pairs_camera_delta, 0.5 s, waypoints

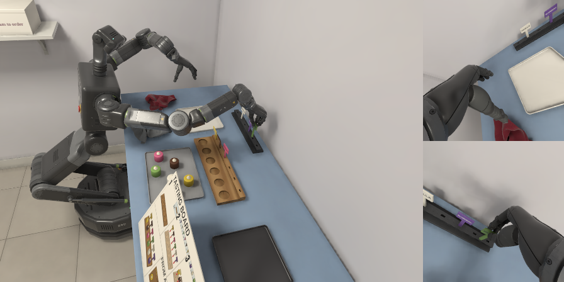R 218 -86 1367, -7 75 65, 96 -12 24, 0, tips 15 40 124, 23 54 126, 5 55 125, -10 42 56, -22 42 51. L -148 -350 1526, -7 75 66, -91 21 -35, 96, tips 15 12 123, 21 -106 124, 4 -106 125, -13 -107 122, -28 -104 102. Base. Camera 1770, 7 -75 -66

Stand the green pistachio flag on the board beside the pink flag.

R: position x=-40 y=+42 z=-56 rotation rx=+0.4 ry=+0.5 rz=-0.4 thumb thumb_x=+2 thumb_y=+21 thumb_z=-9 index index_x=-2 index_y=-11 index_z=-4 middle middle_x=+0 middle_y=-9 middle_z=-5 ring ring_x=+0 ring_y=+0 ring_z=+0 little little_x=+0 little_y=+0 little_z=+0 | L: position x=+0 y=+0 z=+0 | base forward=+0 left=+0 turn_left=+0.0
